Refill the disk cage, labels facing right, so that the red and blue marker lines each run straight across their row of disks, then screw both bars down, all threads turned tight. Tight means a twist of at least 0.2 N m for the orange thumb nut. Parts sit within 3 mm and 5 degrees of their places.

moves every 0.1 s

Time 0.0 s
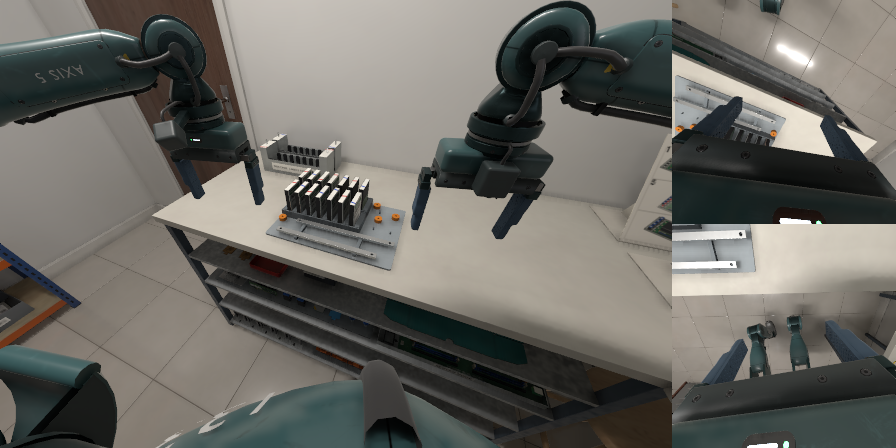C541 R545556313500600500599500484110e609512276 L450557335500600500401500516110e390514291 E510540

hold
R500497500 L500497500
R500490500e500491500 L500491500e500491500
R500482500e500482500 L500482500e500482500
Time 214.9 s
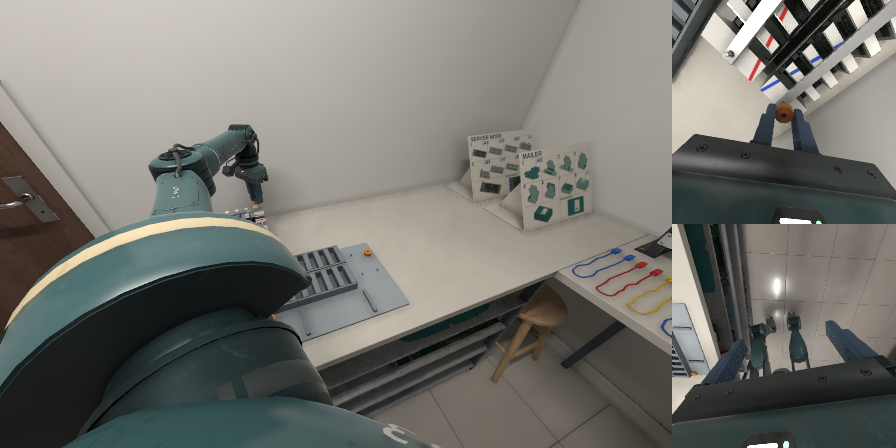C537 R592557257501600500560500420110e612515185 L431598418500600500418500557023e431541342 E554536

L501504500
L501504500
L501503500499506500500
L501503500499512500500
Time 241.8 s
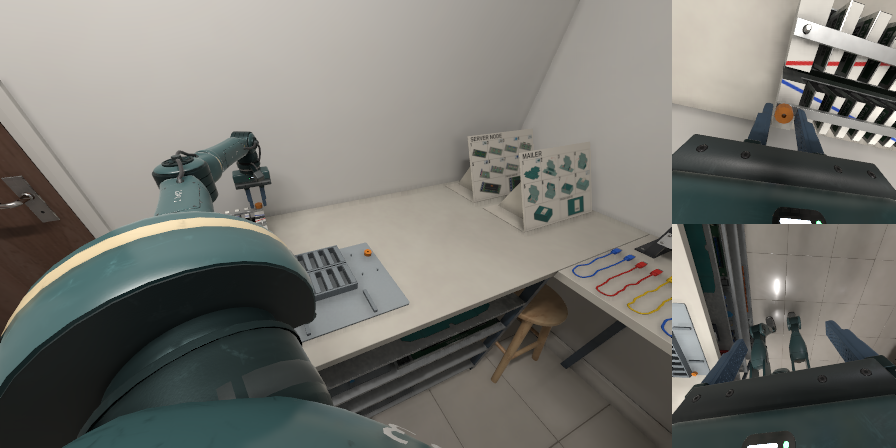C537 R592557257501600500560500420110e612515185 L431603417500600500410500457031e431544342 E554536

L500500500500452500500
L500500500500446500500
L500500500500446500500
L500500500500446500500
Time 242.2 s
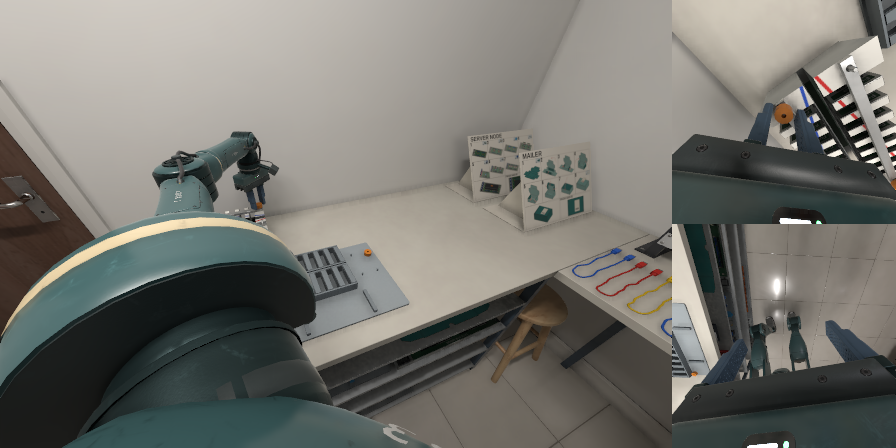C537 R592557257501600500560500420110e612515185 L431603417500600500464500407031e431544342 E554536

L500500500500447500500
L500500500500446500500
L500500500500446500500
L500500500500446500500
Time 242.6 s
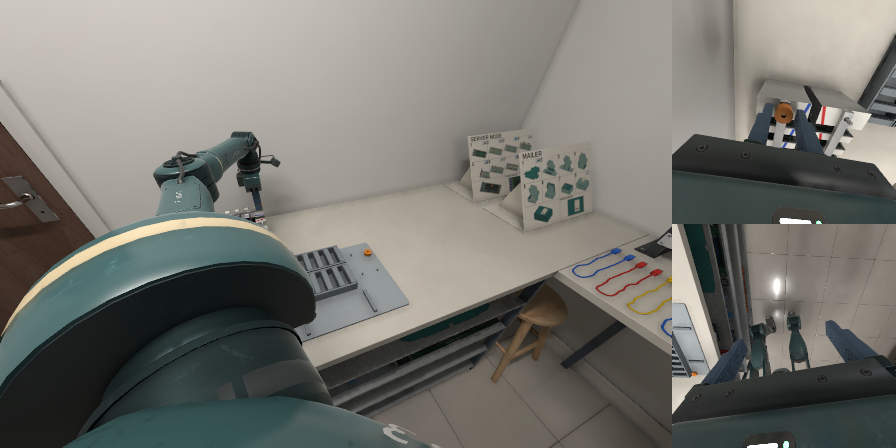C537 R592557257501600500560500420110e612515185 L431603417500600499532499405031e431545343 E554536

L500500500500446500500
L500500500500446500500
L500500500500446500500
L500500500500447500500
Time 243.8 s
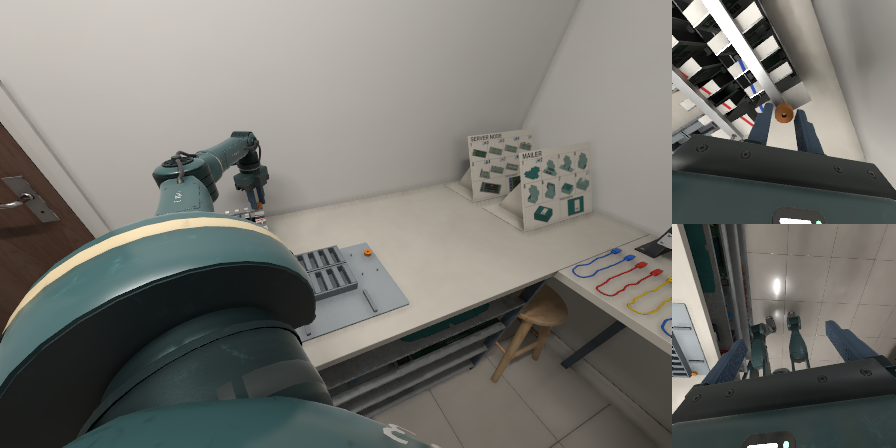C537 R592557257501600500560500420110e612515185 L431603417500600499538500592031e431545342 E554536

L500500500500446500500
L500500500500446500500
L500500500500446500500
L500500500500447500500
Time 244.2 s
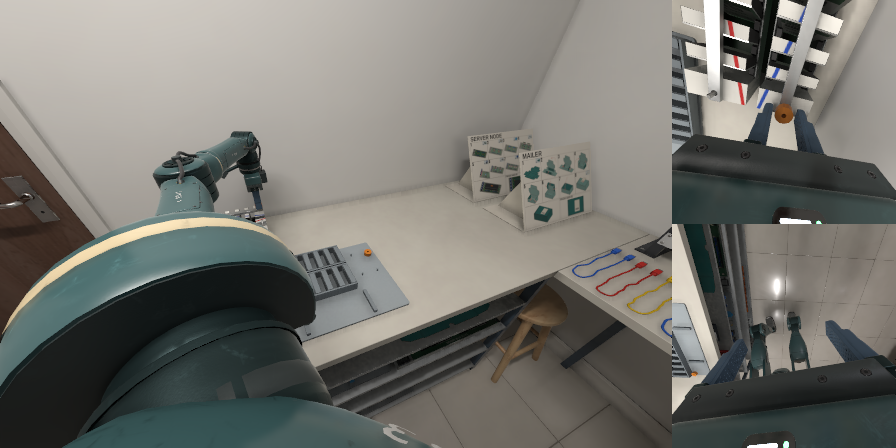C537 R592557257501600500560500420110e612515185 L431603417500600499451501587031e431545343 E554536

L500500500500458500500
L500500500500479500500
hold
hold
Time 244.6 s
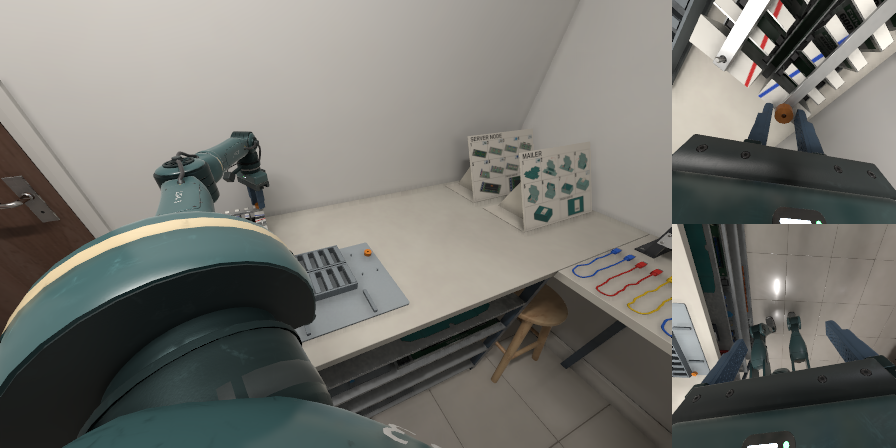C537 R592557257501600500560500420110e612515185 L431603418500600499422500562031e431545343 E554536

hold
hold
L500501499
hold
hold
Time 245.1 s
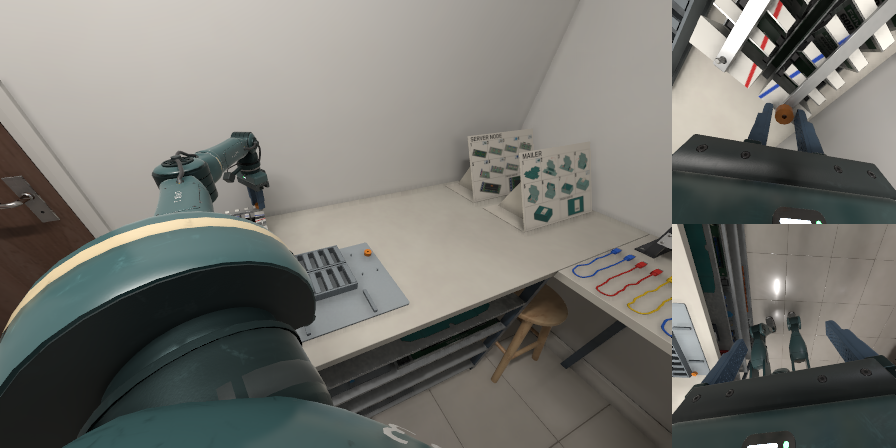C537 R592557257501600500560500420110e612515185 L431603417500600499422500562031e431544342 E554536

hold
L500500500500500500469
hold
hold
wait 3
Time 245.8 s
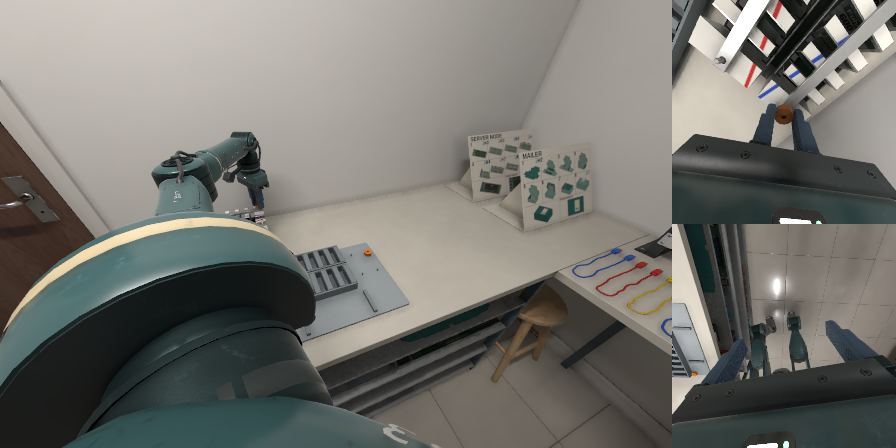C537 R592557257501600500560500420110e612515185 L431603417500600499422500562024e431544342 E554536

hold
hold
L501500500500504500500
L501500500500522500500
L501500500500541500500
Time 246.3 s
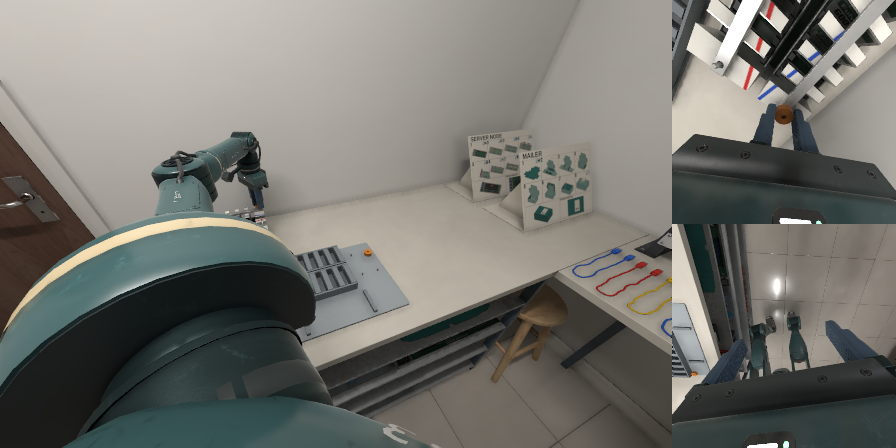C537 R592557257501600500560500420110e612515185 L431603417500600500431500573023e431544342 E554536

L501500500500549500500
L501500500500551500500
L501500499500552500500
L501500499500552500500
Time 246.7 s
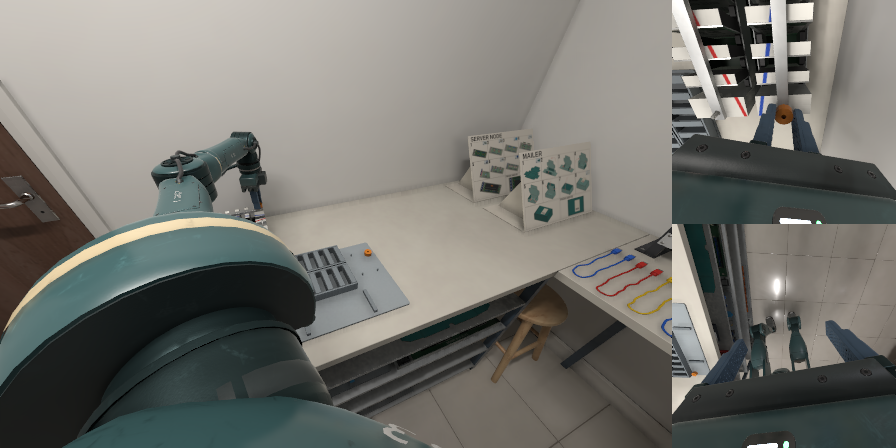C537 R592557257501600500560500420110e612515185 L431603417500600500489500599023e431544342 E554536

L501500499500552500500
L501500499500552500500
L501500499499552500500
L501500499499552500500
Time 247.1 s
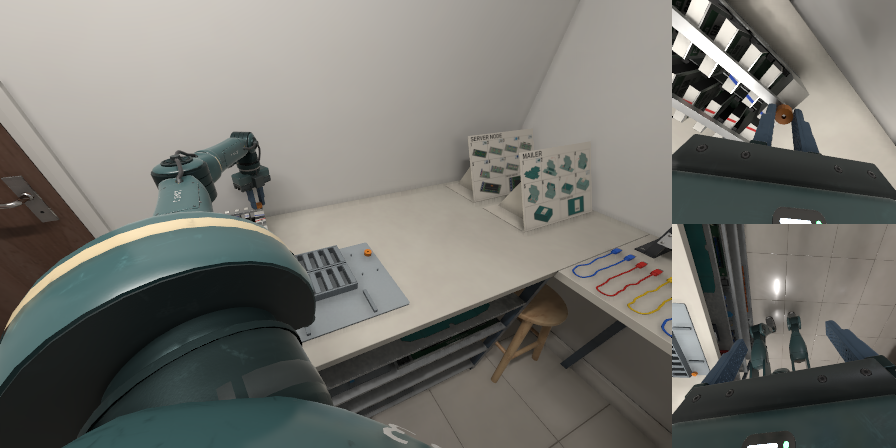C537 R592557257501600500560500420110e612515185 L431603418500600500569500573023e431544342 E554536

L501500498500553500500
L501500498500552500500
L500500498499552500500
L500500498499551500500
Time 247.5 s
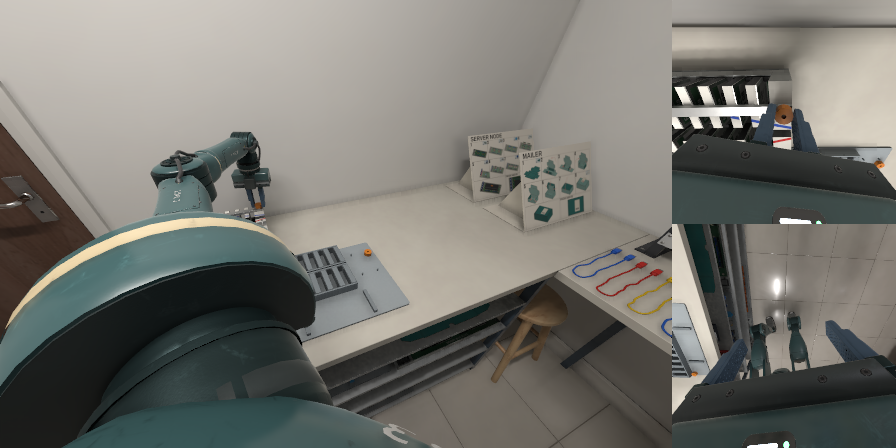C537 R592557257501600500560500420110e612515185 L431603418501600500600499504023e431544342 E554536

L500500498499552501500
L500500498499552501500
L500500498500552500500
L499500498500552500500
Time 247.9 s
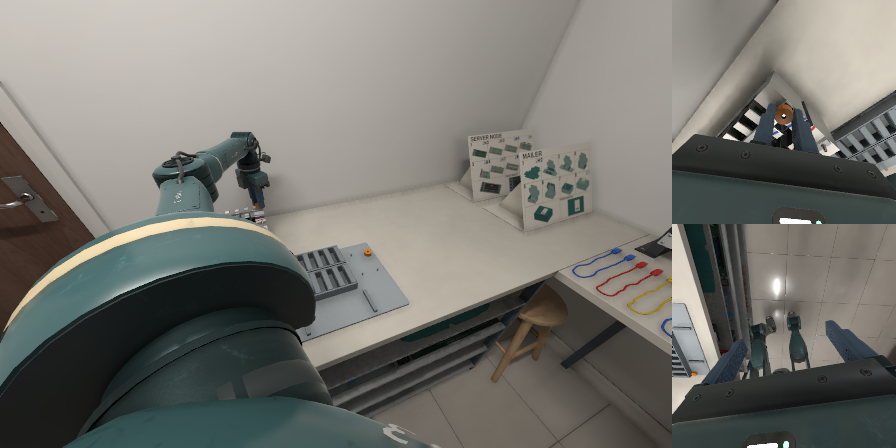C537 R592557257501600500560500420110e612515185 L431603418501600500574499433023e431544342 E554536

L499500498500552501500
L499500499500552501500
L499500499500552501500
L499500499500551501500
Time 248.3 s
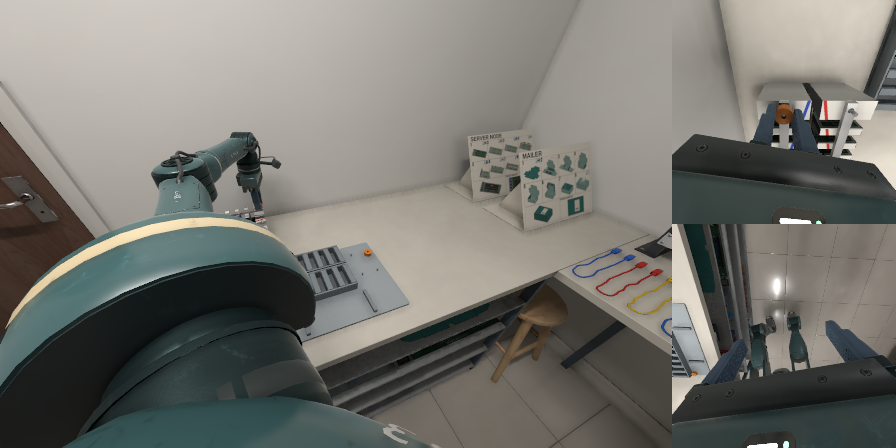C537 R592557257501600500560500420110e612515185 L431603417501600500506500400023e431544342 E554536

L499500499500551501500
L499500499500549501500
L499500499500531501500
L499500499500512500500
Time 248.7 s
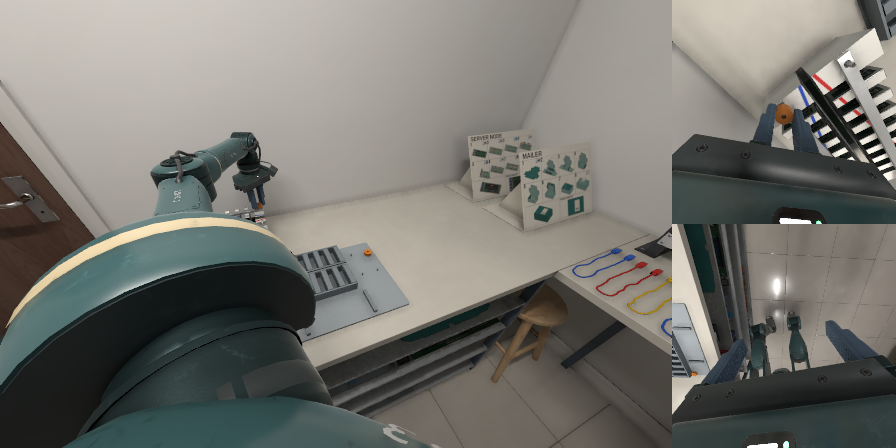C537 R592557257501600500560500420110e612515185 L431603417500600500446500416024e430544342 E554536

hold
hold
L499500500499521500500
L499500500499537500500
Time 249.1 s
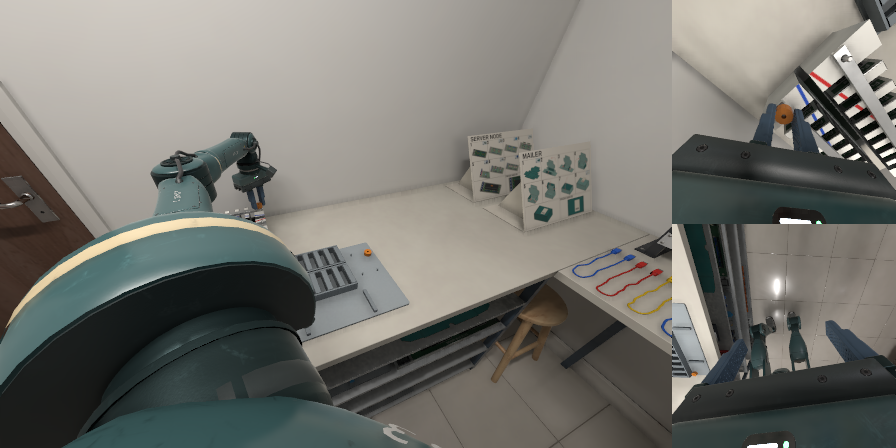C537 R592557257501600500560500420110e612515185 L431603417501600499436500424024e431545342 E554536

L500500499500528501500
hold
L499500499500502500500
hold
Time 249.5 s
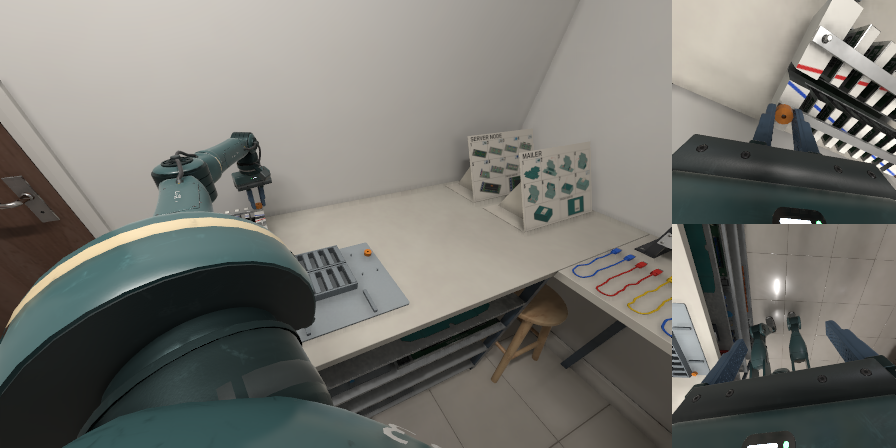C537 R592557257501600500560500420110e612515185 L431603417500600500419500442024e430544342 E554536

hold
L500500500500500500510
L500500500500500500508
hold
hold
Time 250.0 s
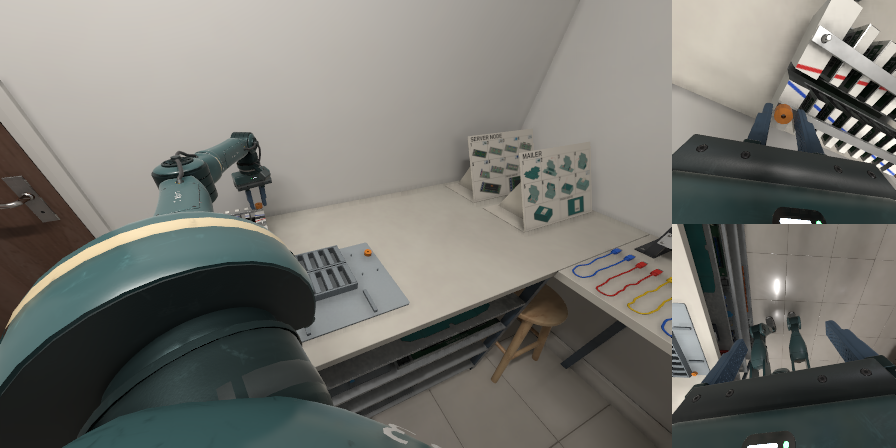C537 R592557257501600500560500420110e612515185 L431603417500600500419500442032e431545342 E554536

L500498500
L500492500
L501485499
L510483496
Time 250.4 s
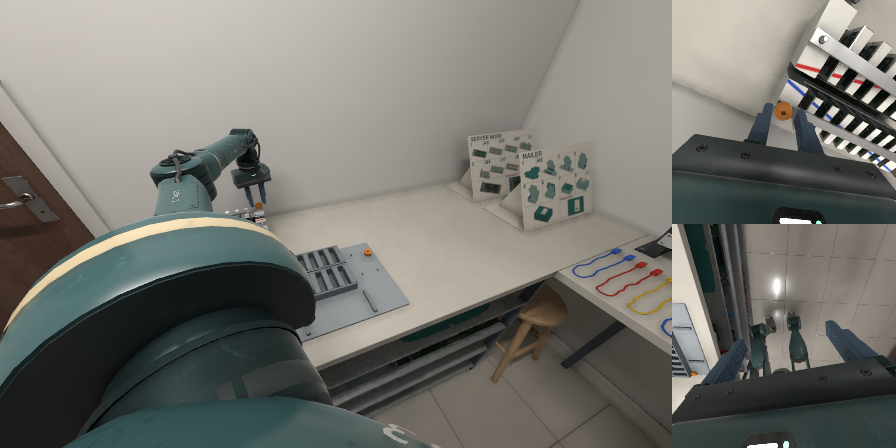C537 R592557257501600500560500420110e612515185 L431600417500600500419500442032e430543342 E554536

L522484493500499500500
L536490489
L548496485500499500500
L554500482500499500500
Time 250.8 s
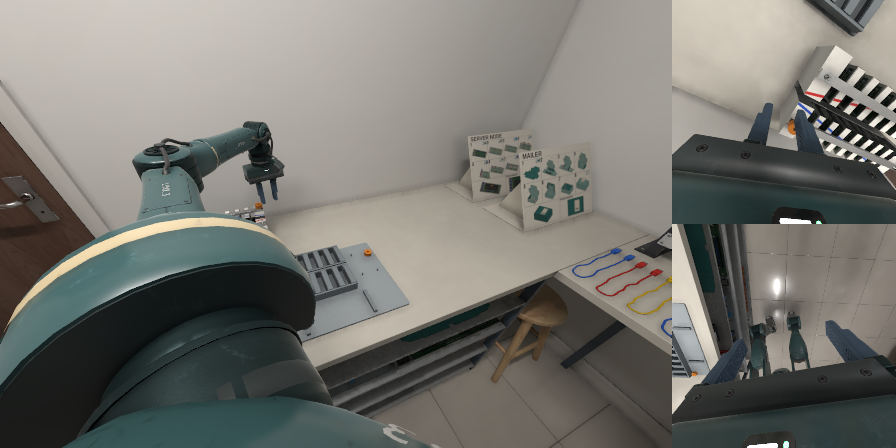C537 R592557257501600500560500420110e612515185 L443595414500600500419500441032e427538340 E554536

L555500482500498499500
L554500483499498499500
L554500483
L554503483500499500500e513517509
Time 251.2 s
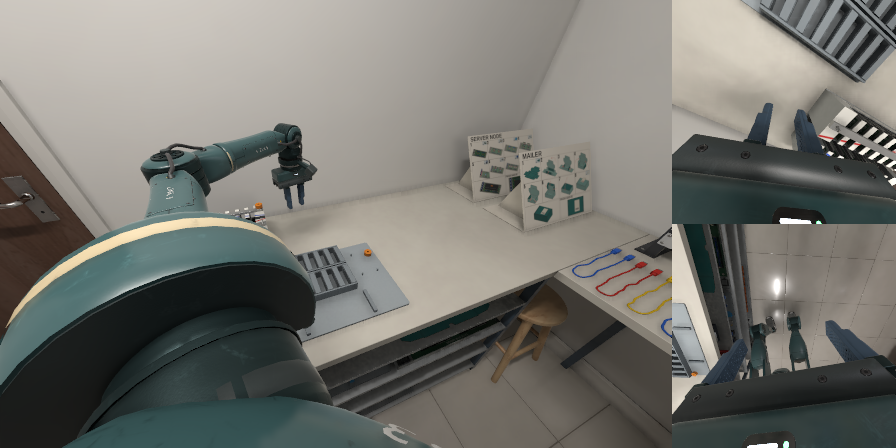C537 R592557257501600500560500420110e612515185 L469595405500600499421500439032e429542342 E554536

L554505483500498500500
L552510483
L551517483500499499500
L549522484500499499500
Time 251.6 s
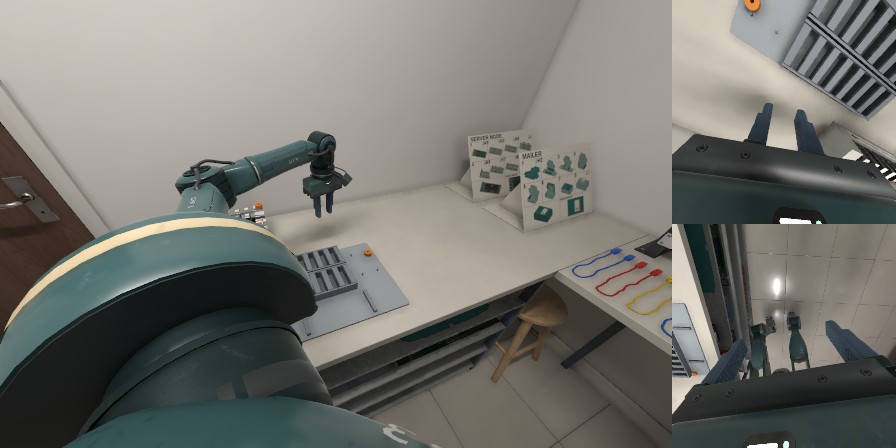C537 R592557257501600500560500420110e612515185 L490599399500600499422500437032e438551346 E554536

L548527485500499500500
L545530486500499500500
L544532487
L541533487500499500500
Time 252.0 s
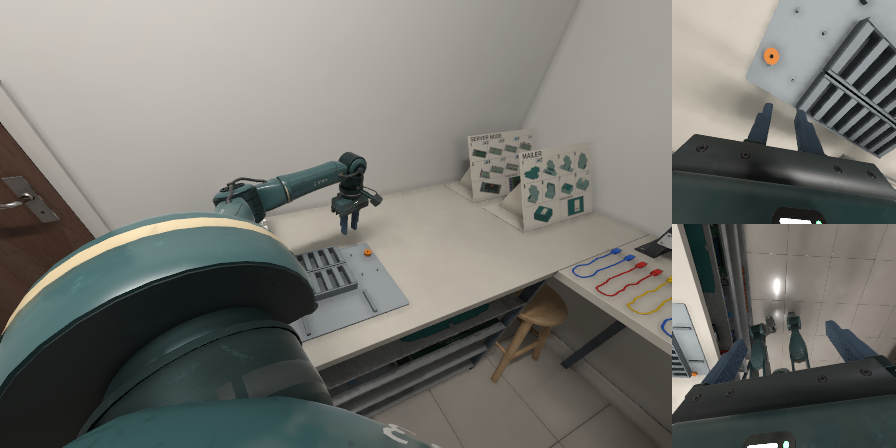C537 R592557257501600500560500420110e612515185 L512612392500600499423500436032e451561348 E554536

L539532487500498500500
L529523491
L520515494
L509507497
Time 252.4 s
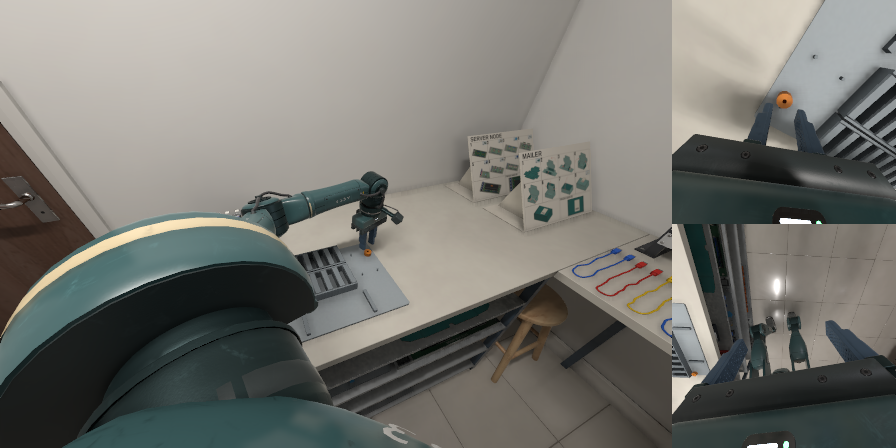C537 R592557257501600500560500420110e612515185 L526623387500600499424499435032e462568348 E554536

L502502499
hold
hold
hold
L500500500500502500500
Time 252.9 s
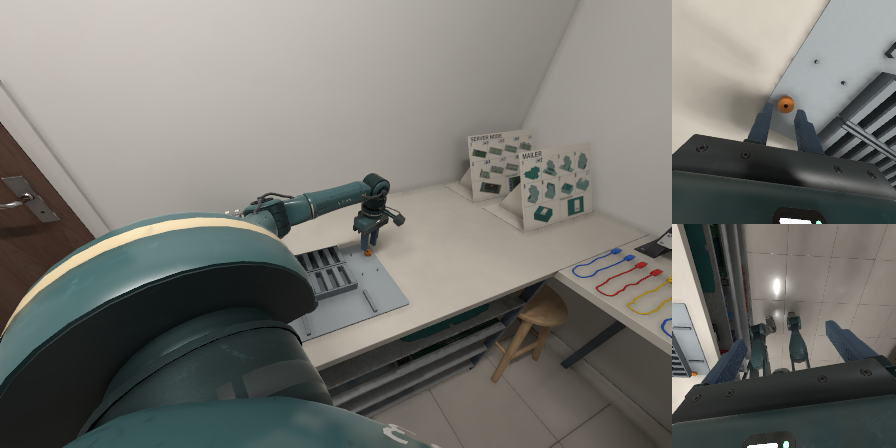C537 R592557257501600500560500420110e612515185 L526623387500600499424500435032e462568348 E554536

L500501499500505500500
L500502499500509500500
L500503499500513500500
L500504499500515500500
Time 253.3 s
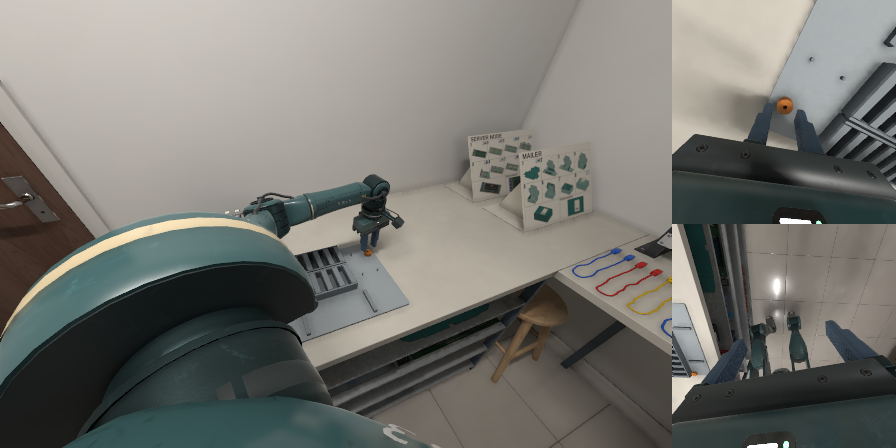C537 R592557257501600500560500420110e612515185 L526624387500600499418500443032e462568348 E554536

L500505499500515500500
L500506499500511500500
L500507499500507500500
L500510499
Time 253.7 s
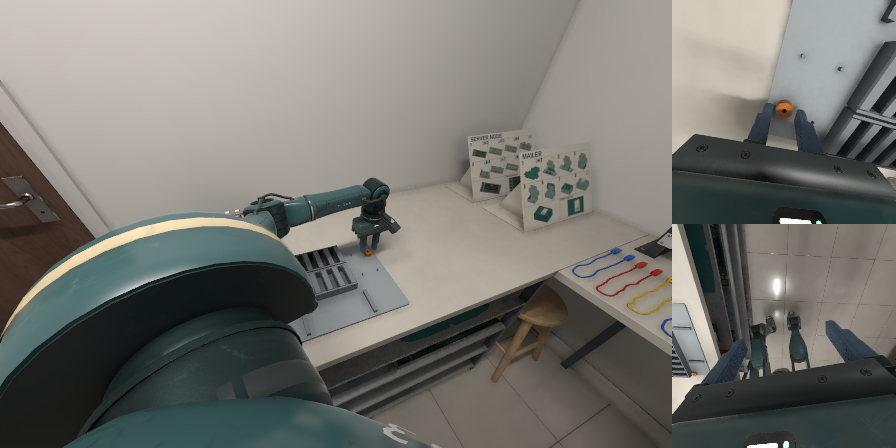C537 R592557257501600500560500420110e612515185 L527627386500600499408500460032e462569348 E554536

L499512500500501500468
hold
L500502500
hold
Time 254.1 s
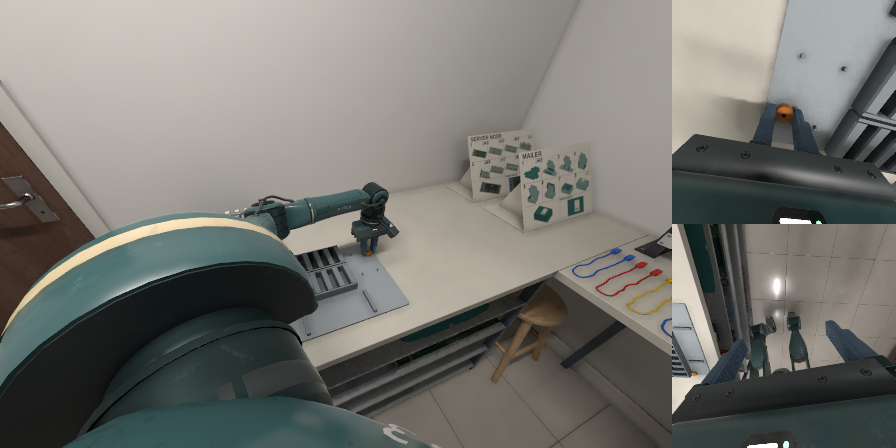C537 R592557257501600500560500420110e612515185 L526630386500600499408500461023e462569347 E554536

L500500500
L500492500
L500481500500499500500
L497466501500495500500
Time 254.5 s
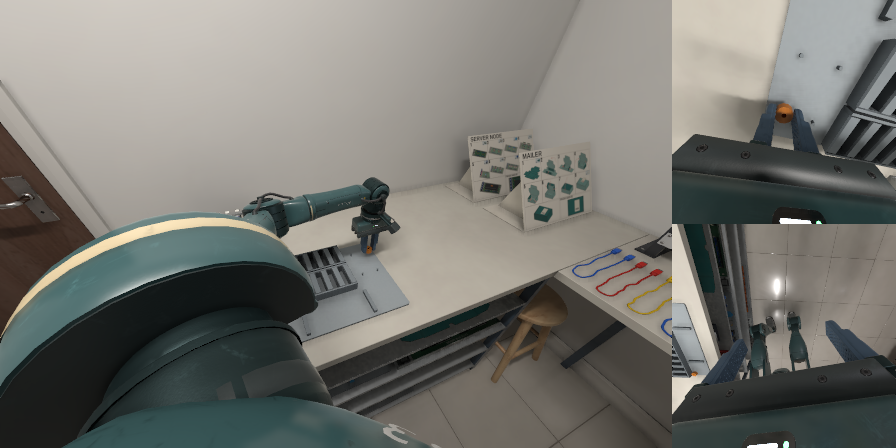C537 R592557257501600500560500420110e612515185 L526626386500600500408500461023e461568348 E554536

L493454501500489500500
L485451501500476500500
L478457502500463500500
L474468503500457500500
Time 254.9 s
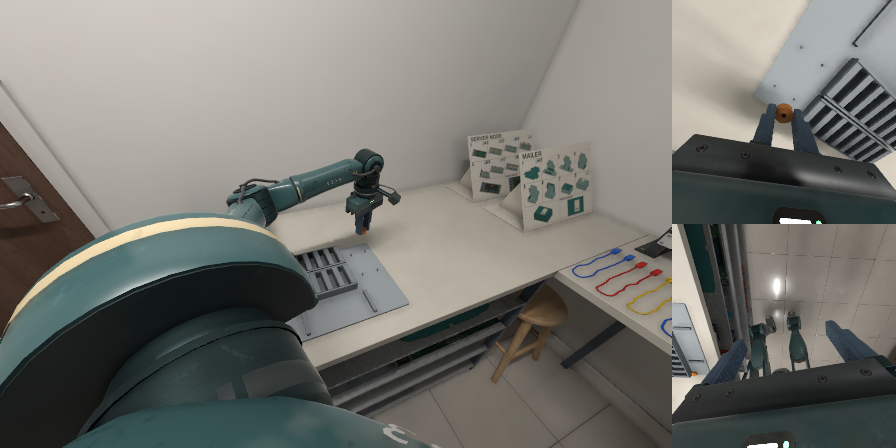C537 R592557257501600500560500420110e612515185 L519605387500600500433500426023e455561349 E554536

L473476503500454500500
L473483503499454500500
L472487503499454500500
L473491503500454500500
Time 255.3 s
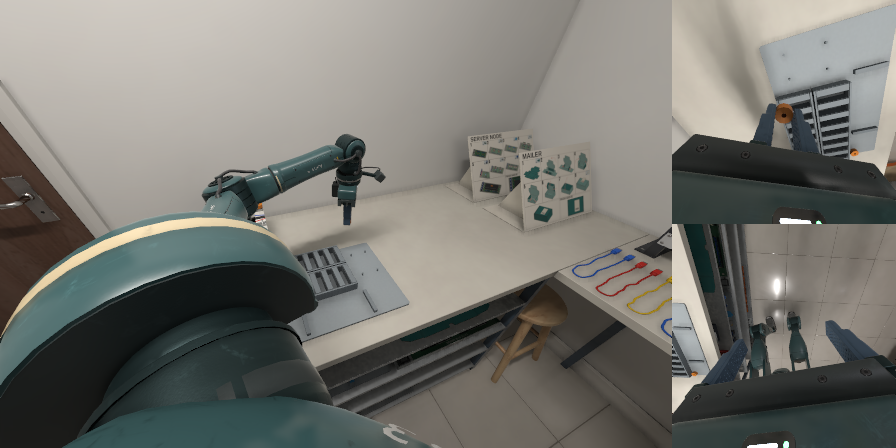C537 R592557257500600500560500420110e612515185 L508598388500600499487499401023e446556348 E554536

L473493503500454500500
L472494503500454500500
L473495503500454500500
L473496503500454500500
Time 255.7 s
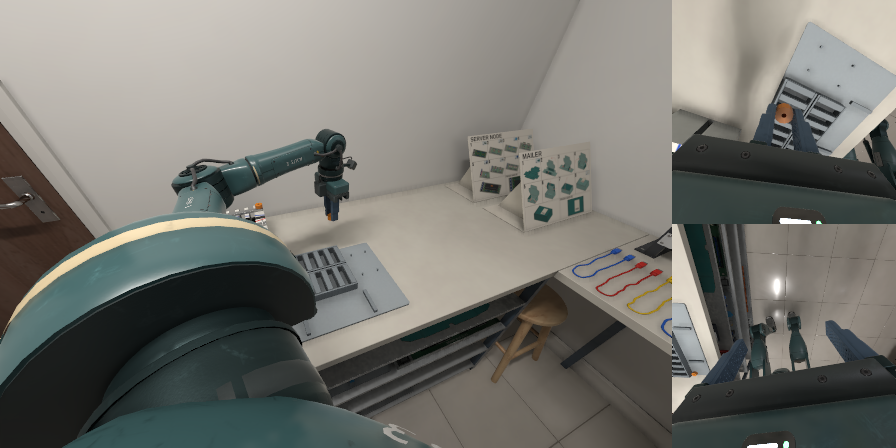C537 R592557257500600500560500420110e612515185 L496595389500600500554500416023e436549345 E554536

L473498503500455500500
L472499503500454500500
L473499503500454500500
L473499503500454500500
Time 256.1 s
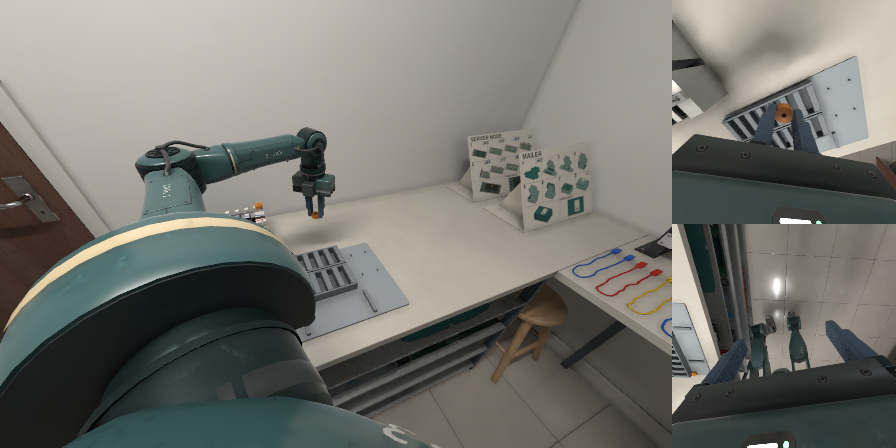C537 R592557257500600500560500420110e612515185 L484595391500600500595500469023e428539341 E554536

L473500503500454500500
L472500503500454500500
L472500503500454500500
L472500503500454500500
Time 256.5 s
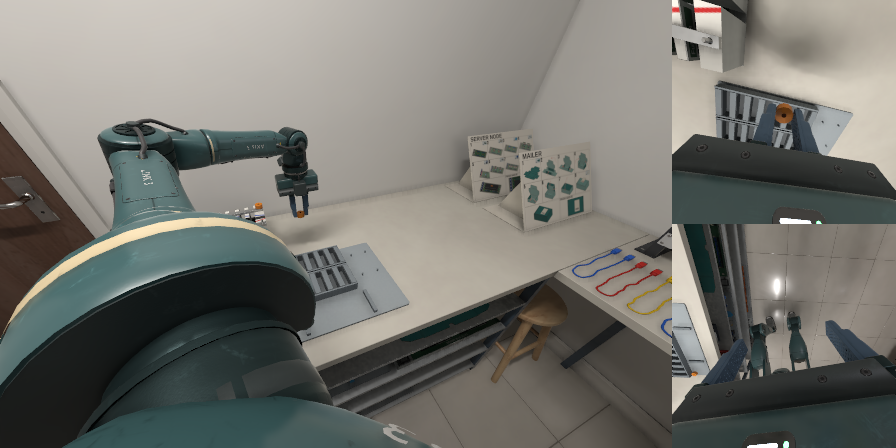C537 R592557257501600500560500420110e612515185 L471595392500600500589500546023e422529336 E554536

L473500503500454500500
L473499503500454500500
L472499504500454500500
L472500503500454500500
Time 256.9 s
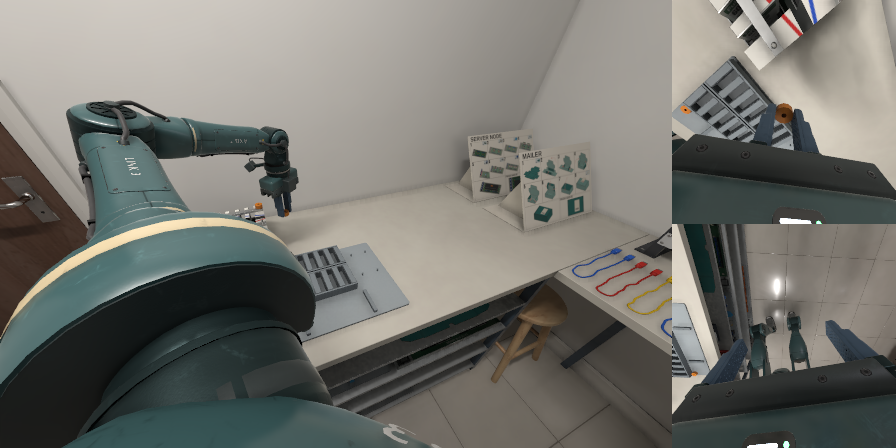C537 R592557257501600500560500420110e612515185 L458595394500600500539500592023e420522332 E554536

L473501503499454500500
L473500503500454500500
L473500503500455500500
L473501503500456500500
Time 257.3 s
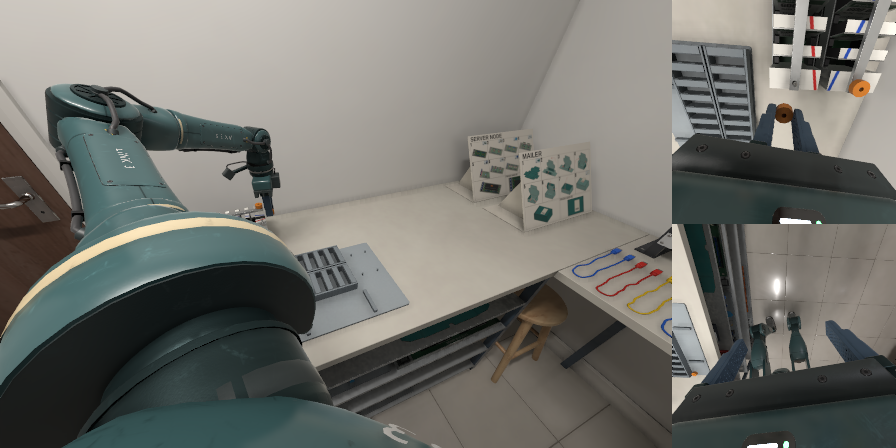C537 R592557257501600500560500420110e612515185 L447595395501600500472500596023e419517329 E554536

L476504503500459500500e498497497
L483507502500471500500
L490510501500483500500
L495507500
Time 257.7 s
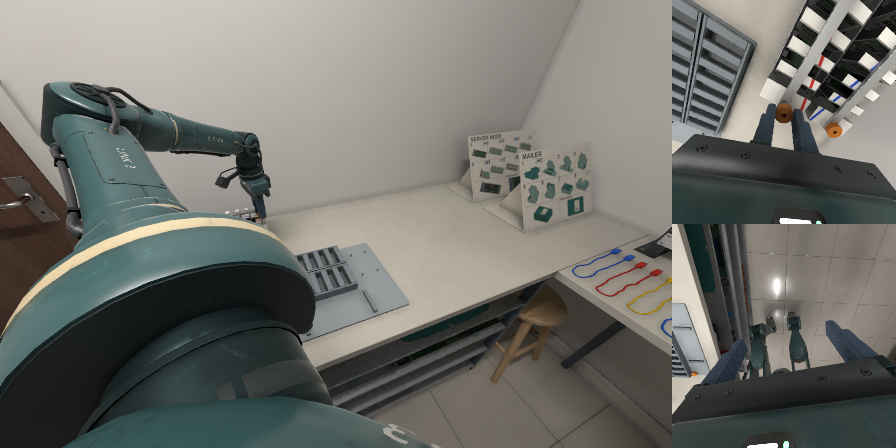C537 R592557257501600500560500420110e612515185 L440598395501600500439500579023e419516328 E554536

L499502500500498500500
hold
hold
L501502500
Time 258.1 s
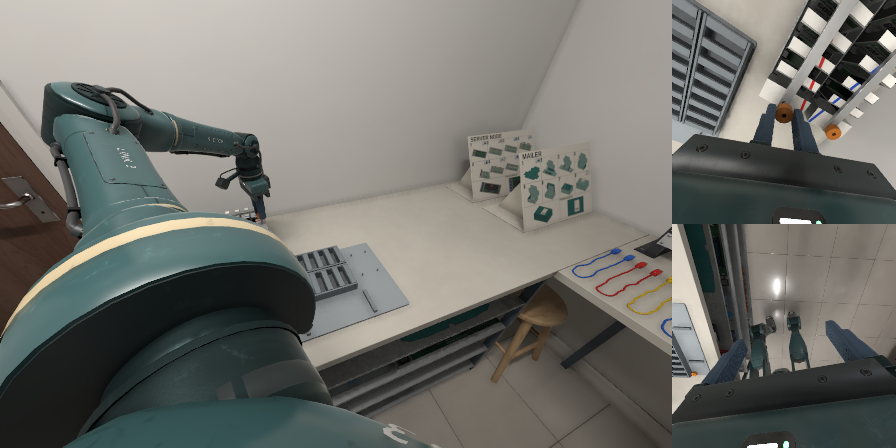C537 R592557257501600500560500420110e612515185 L440598395501600500437500578023e419516328 E554536

L501503500
L500504500
L500503500500501500500
L500503500500506500500
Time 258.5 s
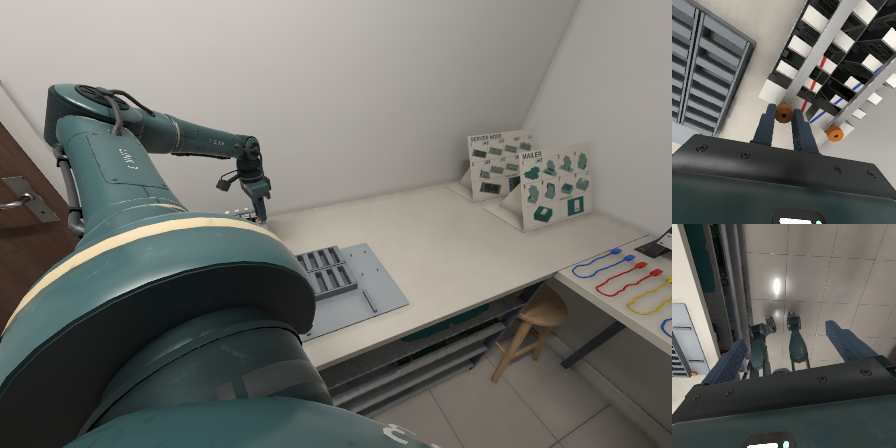C537 R592557257501600500560500420110e612515185 L440600395501600500439500579023e419517328 E554536

L500503500500511501500
L500503500500515500500
L500504500500516500500
L500504500500505500500
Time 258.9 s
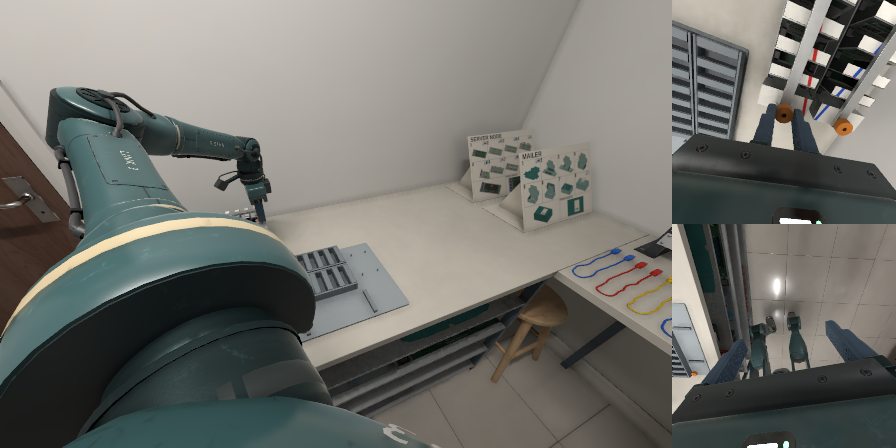C537 R592557257501600500560500420110e612515185 L440601395500600500455500589023e418517329 E554536

L500502500500494500500
L501500500500493500500
hold
hold
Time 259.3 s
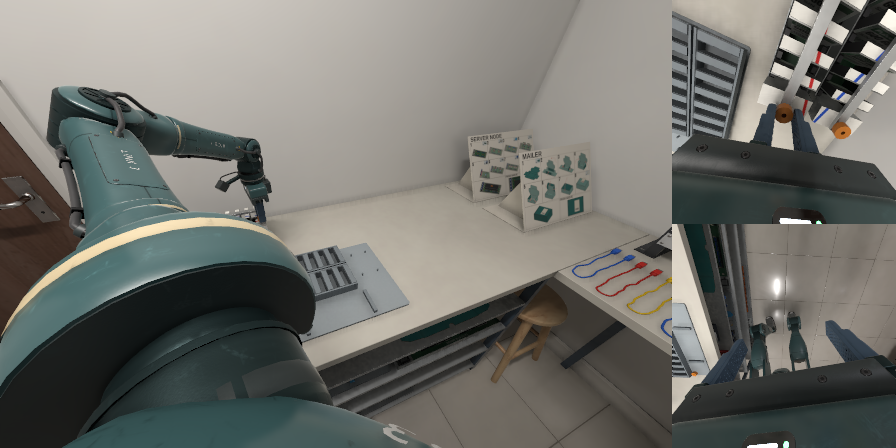C537 R592557257501600500560500420110e612515185 L440601395500600500449500586023e419517329 E554536

L500503500500492500500
L500506500500489500500
L500506500500512500500
L500503500500539499500
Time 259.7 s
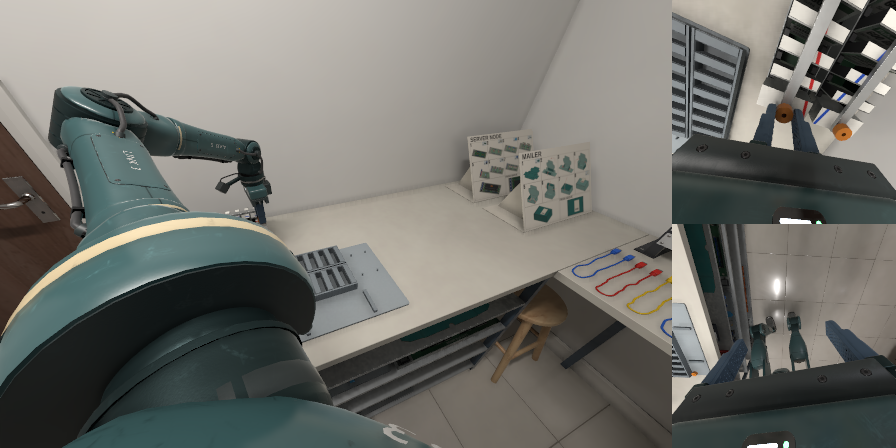C537 R592557257501600500560500420110e612515185 L440602395500600500457500590023e419518329 E554536

L500503500500552500500
L500503500500555500500e496508499
L500503500499556500500
L500503499500555500500
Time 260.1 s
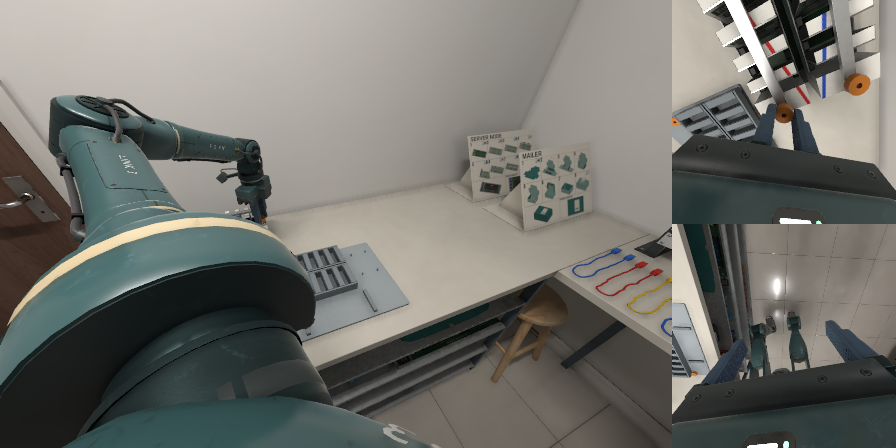C537 R592557257500600500560500420110e612515185 L440602395500600500525500597023e417520329 E554536

L500503499500556500500
L500503499500556501500
L500503499500556501500
L500503499499556500500
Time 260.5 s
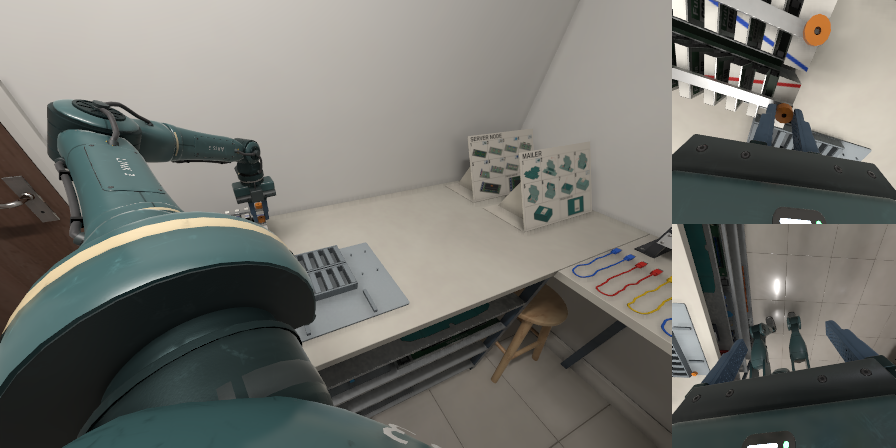C537 R592557257501600500560500420110e612515185 L440602395500600501593500538023e416521328 E554536

L500503499499555500500e497508500
L500503499499555501500
L500503499500555501500
L500503499500555500500
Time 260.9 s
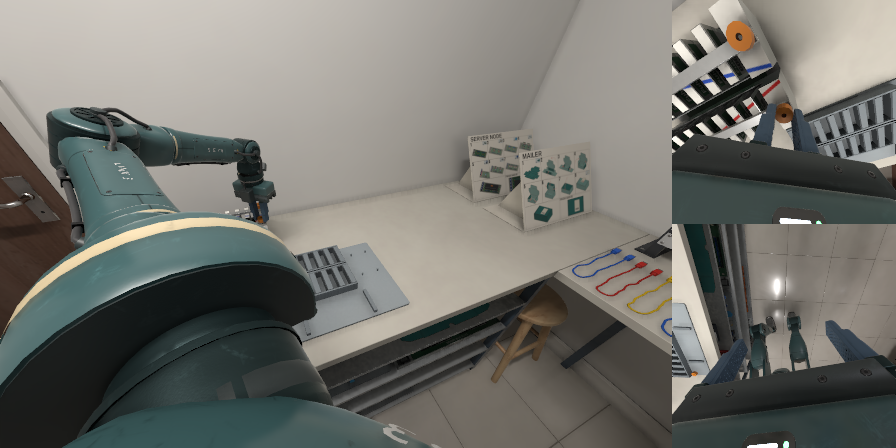C537 R592557257501600500560500420110e612515185 L440602395500600501591500459023e415523328 E554536

L500503499499556500500
L500503499499556501500
L500503499500556501500
L500503499500556500500
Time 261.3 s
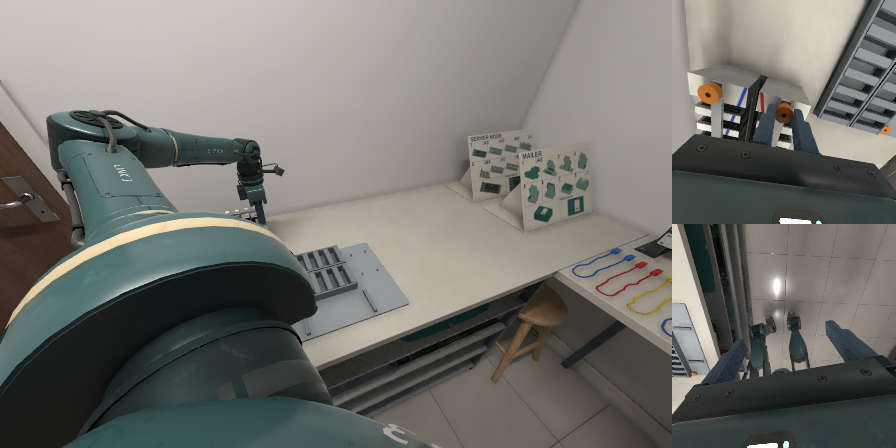C537 R592557257501600500560500420110e612515185 L440602395500600500532500405023e415524328 E554536

L500503499500556500500e498507501
L500503499500555501500
L500503499500556501500
L500503499499556500500
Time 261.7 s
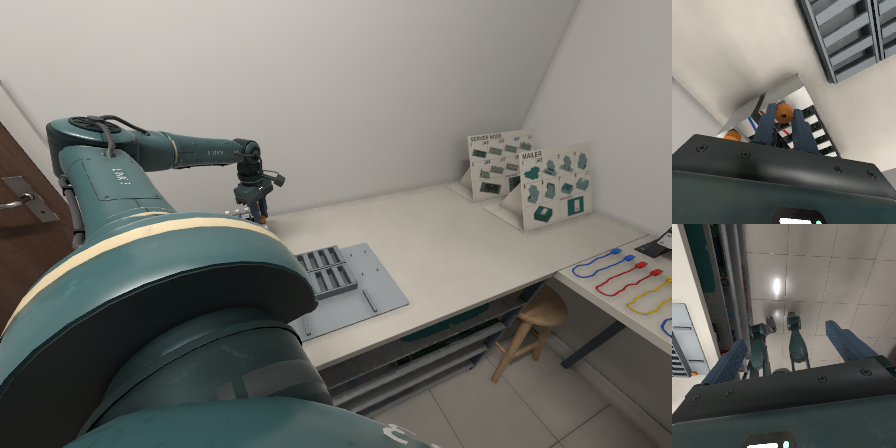C537 R592557257501600500560500420110e612515185 L440602396500600500452500412023e414526327 E554536

L500503499499555500500
L500503499500556500500
L500503499500556500500
L500503499500552501500
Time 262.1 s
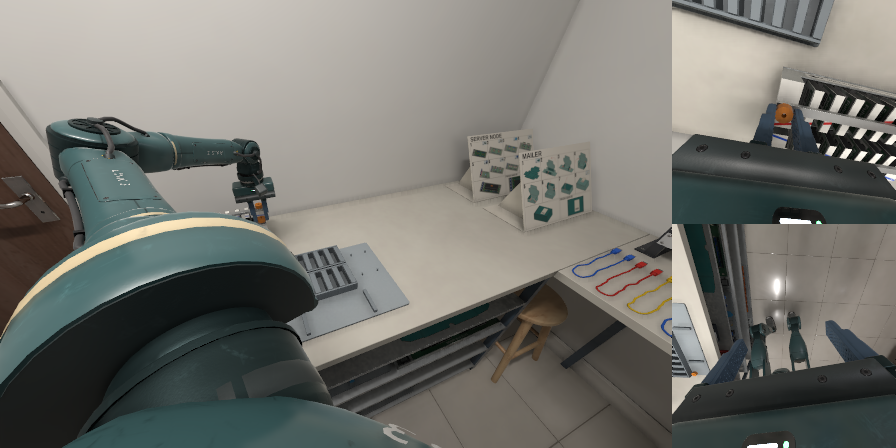C537 R592557257501600500560500420110e612515185 L440602395501600500404501473023e414526327 E554536

L500503499500533501500
L500503499499513500510
L500503499499503500508e499505500
hold
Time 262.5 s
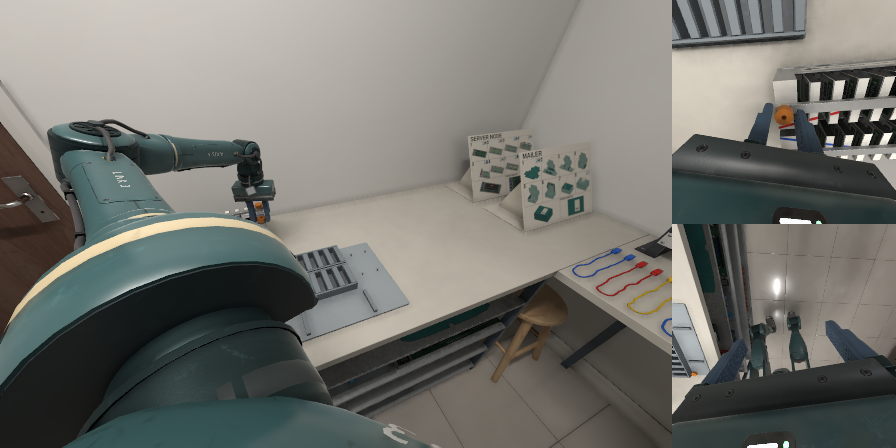C537 R592557257500600500560500420110e612514185 L440603395501600500400501493031e414527327 E554536

hold
L499499500500497500500
L500500500500478500500
L500500500500458500500
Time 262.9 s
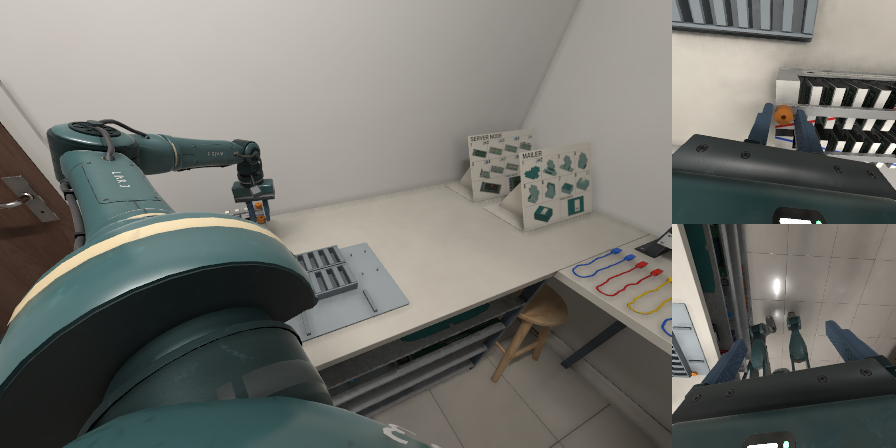C537 R592557257501600500560500420110e612514185 L440602395500600500404500471031e414527327 E554536

L500500500500448500500
L500500500500446500500
L500500500500446500500
L500500500500446500500e500500500
